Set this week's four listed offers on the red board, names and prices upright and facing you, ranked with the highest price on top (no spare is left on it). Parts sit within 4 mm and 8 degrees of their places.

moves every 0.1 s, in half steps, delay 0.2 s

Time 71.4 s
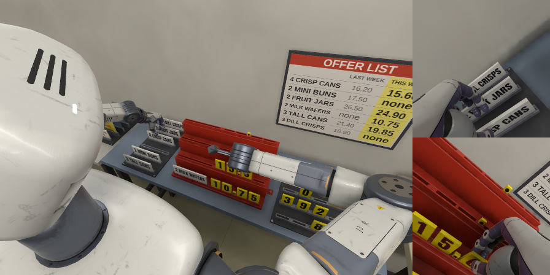C542 R527658378502600504544495590006t515536625i524557626m506557626r490541560l479540554e582597304 L428670455501600503456504410026t515473624i524432625m506432625r490460566l479461560e362589379

R543480479t500497499i500502499r500500503
R569496470l500500502
R586504466r500500502
R599512468r500500502l500500502
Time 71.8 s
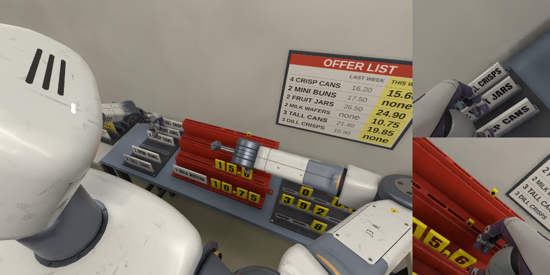C542 R531652375502600504544495590027t515526625i524568626m507567626r490541563l479540556e585594300 L428670455502600503456504410026t515473624i524432625m506432625r490460566l479461560e362589379

R600520473
R599528484498502501500r500499501e521488429
R600536491l500499501
R598540498
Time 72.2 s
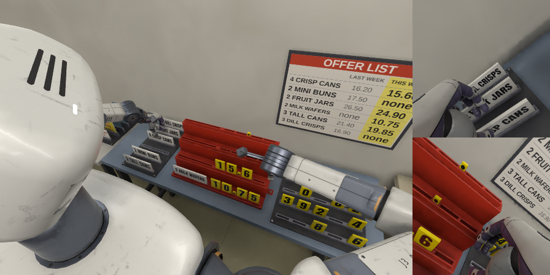C542 R551654369502600504544495590026t515526624i524567625m507567626r490541565l478540558e593592282 L428670455502600503456504410026t515473624i524432625m506432625r490460566l479461560e362589379

R598544498l501499501
R588542499
R575540499
R547534500
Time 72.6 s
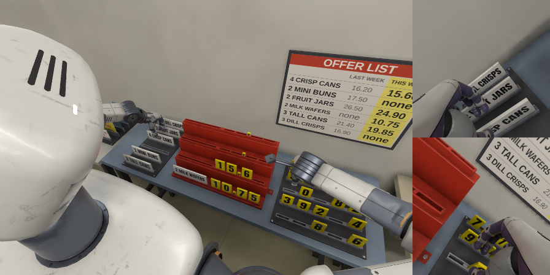C542 R571662368501600503545496589026t515526624i524567625m507567626r490540566l478539559e595591272 L428670455501600503456504410026t515473624i524432625m506432625r490460566l479461560e362589379

R521528500
R506514500
R500506500
hold
